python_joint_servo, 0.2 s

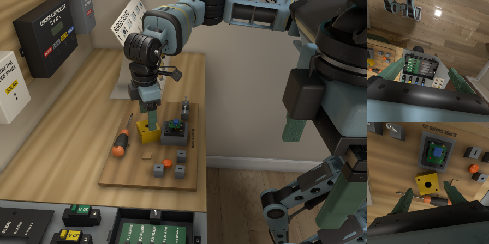R joints 122 19 -99 81 -85 83 -142, 566 -80 86, 0 0 -100, -40 92 0, 77. L joints 32 121 28 121 133 -97 41, 327 350 351, 0 0 -100, 0 100 0, 110. Torso joints 385. Base. Camera 468 561 578, -1 -79 -62, -100 -1 2
right.servo_j([2.136, 0.331, -1.736, 1.409, -1.489, 1.442, -2.484])
right.gripper.move(0.077)
left.servo_j([0.560, 2.111, 0.487, 2.107, 2.317, -1.700, 0.708])
left.gripper.move(0.110)
torso.move(0.385)
base.move(0.000, 0.000, 0.000)

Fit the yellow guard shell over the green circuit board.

right.servo_j([2.135, 0.332, -1.737, 1.409, -1.490, 1.440, -2.483])
